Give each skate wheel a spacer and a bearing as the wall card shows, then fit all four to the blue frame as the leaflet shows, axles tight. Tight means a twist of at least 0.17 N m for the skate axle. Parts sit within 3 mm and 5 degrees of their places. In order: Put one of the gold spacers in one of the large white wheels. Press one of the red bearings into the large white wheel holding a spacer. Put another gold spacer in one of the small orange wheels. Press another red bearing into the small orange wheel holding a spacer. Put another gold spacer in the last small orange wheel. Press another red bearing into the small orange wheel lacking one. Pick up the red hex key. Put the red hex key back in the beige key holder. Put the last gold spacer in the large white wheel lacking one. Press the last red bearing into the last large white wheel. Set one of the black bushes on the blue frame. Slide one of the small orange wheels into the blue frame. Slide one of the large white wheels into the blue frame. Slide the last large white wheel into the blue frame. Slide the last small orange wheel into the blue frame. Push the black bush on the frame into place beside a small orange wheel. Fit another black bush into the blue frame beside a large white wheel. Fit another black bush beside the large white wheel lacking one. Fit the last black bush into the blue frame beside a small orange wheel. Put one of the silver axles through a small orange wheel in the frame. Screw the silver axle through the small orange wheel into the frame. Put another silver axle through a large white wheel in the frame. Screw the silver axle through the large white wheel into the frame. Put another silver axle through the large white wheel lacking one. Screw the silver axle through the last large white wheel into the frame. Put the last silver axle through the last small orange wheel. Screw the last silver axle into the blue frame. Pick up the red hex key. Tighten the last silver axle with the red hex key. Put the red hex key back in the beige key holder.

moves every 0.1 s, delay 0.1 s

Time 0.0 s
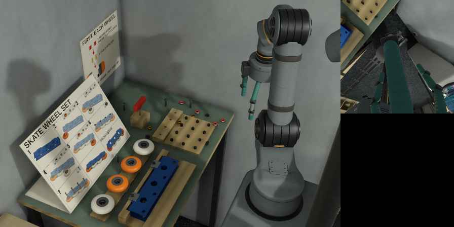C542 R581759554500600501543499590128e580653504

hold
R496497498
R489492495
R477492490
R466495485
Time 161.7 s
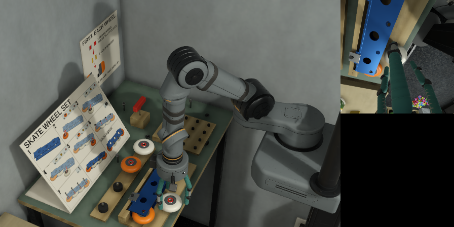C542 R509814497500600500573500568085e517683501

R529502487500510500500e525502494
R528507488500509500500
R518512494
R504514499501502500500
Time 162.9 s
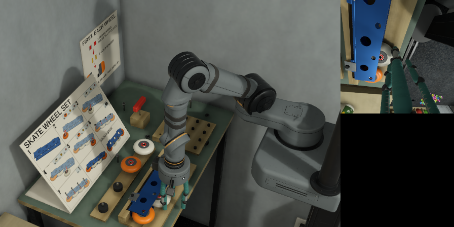C542 R509819497500600500582500557056e518687501

R492499501e498499502
Re502500501
hold
R500499500
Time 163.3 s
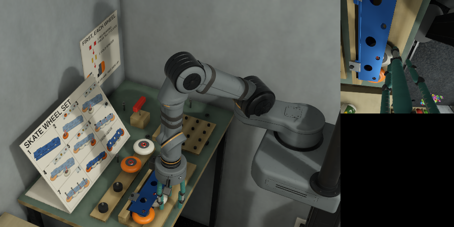C542 R507819498500600500582500557056e515687501

hold
hold
R499500500
R497500499
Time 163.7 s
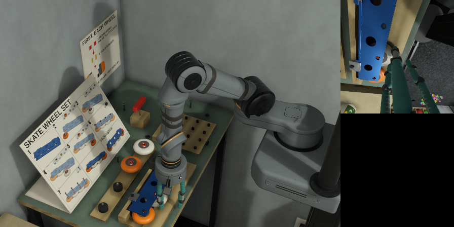C542 R507819498500600500582500557056e516687501

R497500499
R497500500
R498500501
hold
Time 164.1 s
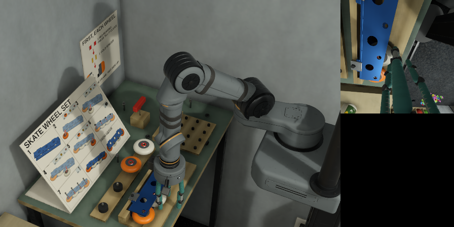C542 R506819498500600500582500557056e515687501

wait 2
R501499499
R502496499500500500535
R502487500
R500479503
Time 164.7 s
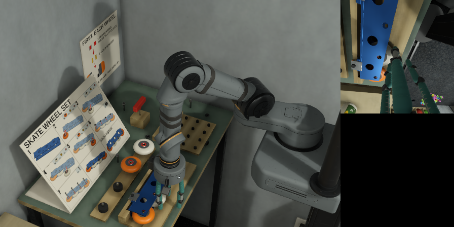C542 R506818497500600500582500557058e515686501

R494477517500498500500e508480519
R488481533500497499500
R483489546499497499500
R481496551500498500500
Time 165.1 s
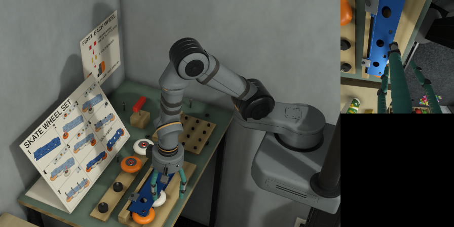C542 R503809504500600501581500559090e518678509

R480499550500497500500
R480499549500497500500
R481500551500497500500
R481500552501497500500
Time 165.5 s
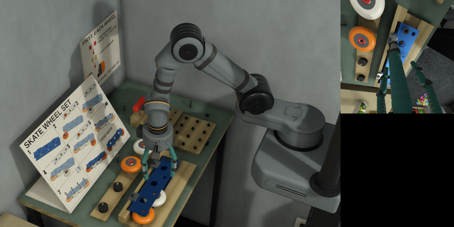C542 R495808526500600500578500562091e517679527

R480500551501497500500
R480500548501497501500
R482500545501497501500
R485501540500498501500
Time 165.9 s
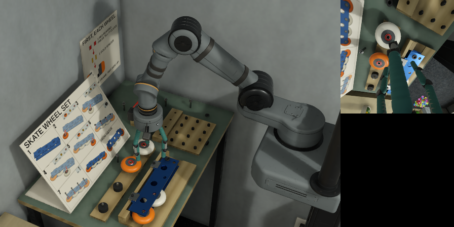C542 R487808548501600500575500566091e516684543

R489505529500498501500
R493508518501497501500
R496505507
R498501502
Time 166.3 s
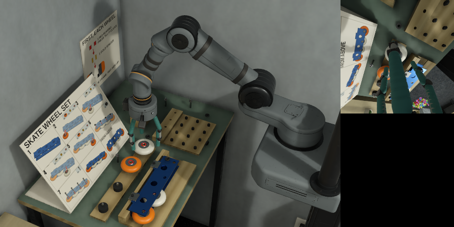C542 R482810562500600500572500569091e515689552

hold
R500500500500500500500
hold
hold
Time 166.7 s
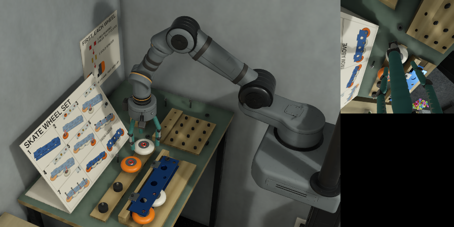C542 R481810562500600501572500569091e515689552

R500506499
R501511499
R500512500
R499510500
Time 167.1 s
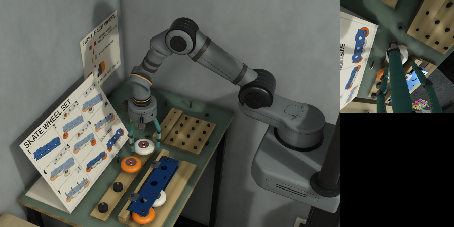C542 R481812562500600500572500569091e514691552

R500508500
R500506500
R500504500
R500503500
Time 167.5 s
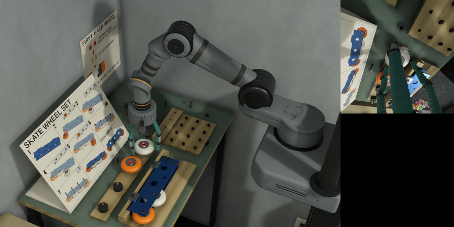C542 R481816562500600500572500569091e513693553

hold
hold
R500500500500500500471
hold
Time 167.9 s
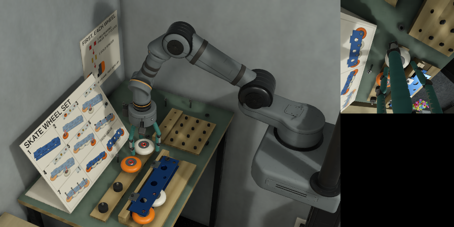C542 R481817562500600500572500569091e513694553

hold
hold
hold
hold
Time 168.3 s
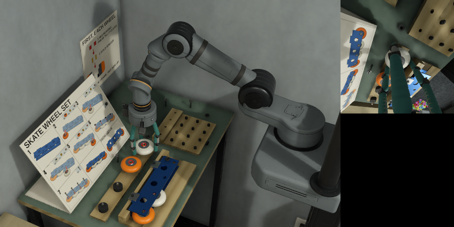C542 R481817562500600500572500569079e512694553

hold
hold
R500498500
R500489500
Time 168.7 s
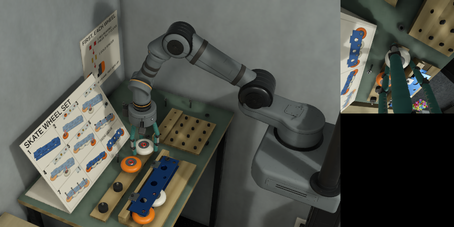C542 R481817562500600500572500569078e512694553

R501478499
R506469493
R512465485
R520473473
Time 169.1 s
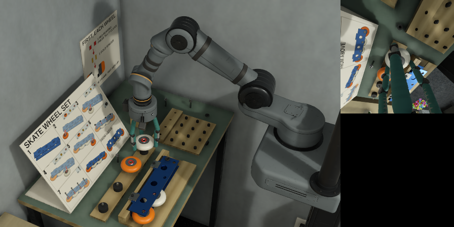C542 R482809561499600500572500569078e516687551

R528484463
R531490458
R532490458
R532491458
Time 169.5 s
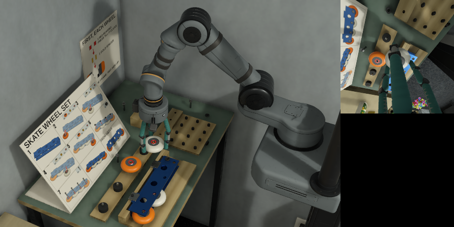C542 R493800547499600501572500569078e524675541

R532494458
R532499458
R531505459e505497472
R525518466e493509475
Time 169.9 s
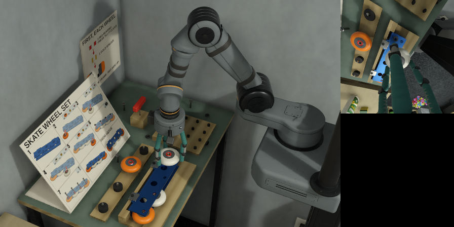C542 R507798528499600501572500569078e529669528

R519531475
R510538487
R503539495
R501531500
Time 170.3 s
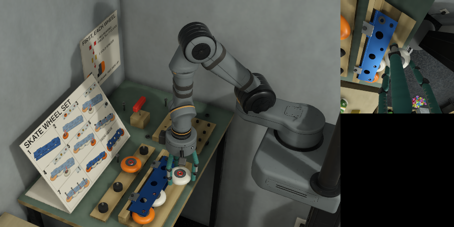C542 R515809517500600500572500569078e522677518

R500521500
R500510500
R500503500
Re542503515
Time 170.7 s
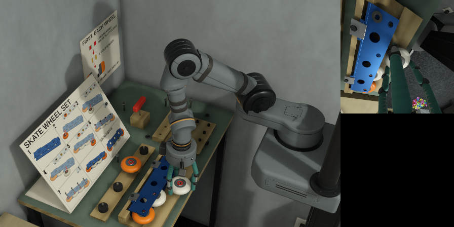C542 R515819516500600500572500569078e514686516

Re542503515
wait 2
R500500501
R500501501500500500510
R500501501500500500509
Re505501500
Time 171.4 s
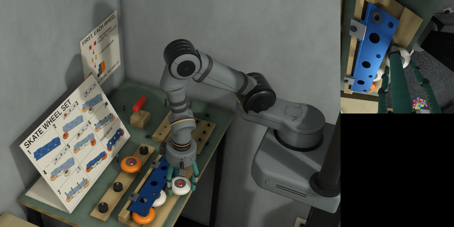C542 R515819517500600500572500569083e514687516

hold
R500499500
R500495500
R501491500
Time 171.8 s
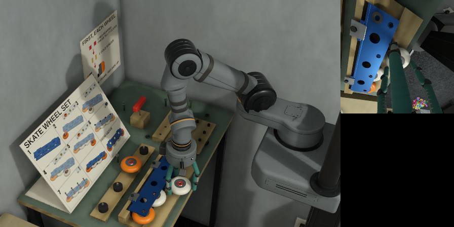C542 R515819517500600500572500569087e514687516

R503488499
R506487497500501500469
R516491493500505500500
R525496489501509500500
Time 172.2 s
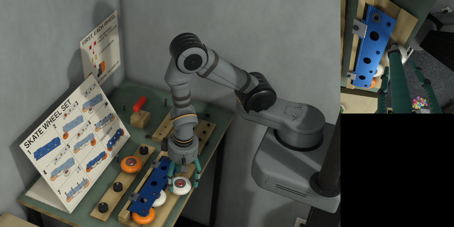C542 R517814516499600500573500568082e518682516

R528501487501510500500
R528506488500509500500
R517510493499506499500e516510493
R504512498e506512502
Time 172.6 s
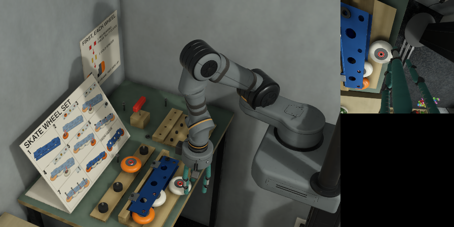C542 R529815511499600501582500558056e526682509

R493510503e499509508
R487507505
R482503507
R479501509
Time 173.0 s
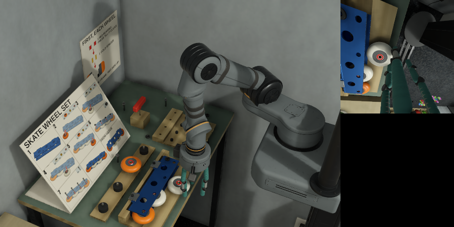C542 R526819512500600501582499557056e526686511

R479500509e495501517
R481500508e495501512
R486500506
R490500504
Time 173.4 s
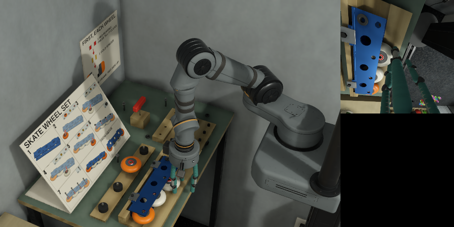C542 R517819516500600500582499557056e523686517

hold
hold
hold
R499500499
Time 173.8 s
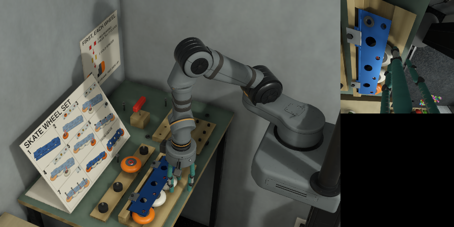C542 R515819516500600500582500557056e522687519

R497500499
R497500500
R498500501
R499500501
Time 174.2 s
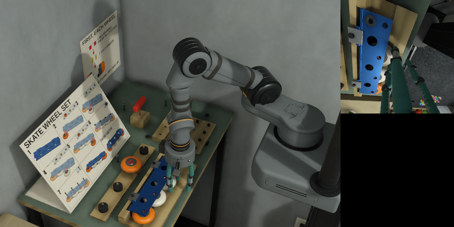C542 R514819516500600500582500557056e521686518

R499500500
hold
hold
hold
